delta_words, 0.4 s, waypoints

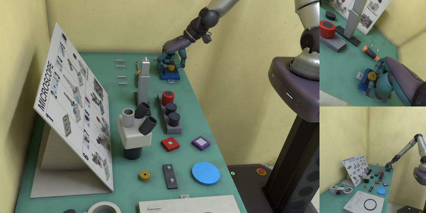R 103 596 1072, -2 100 0, -99 -2 -16, 17, tips 17 24 106, 17 69 107, 7 44 74, -10 40 66, -21 39 60. Base. Camera 637, 6 59 81, 99 -10 0

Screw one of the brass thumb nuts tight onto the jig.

R up 1 near 2 tipaway 0 close 11t501512500i501489501m500500500r500500500l500500500 B500500500
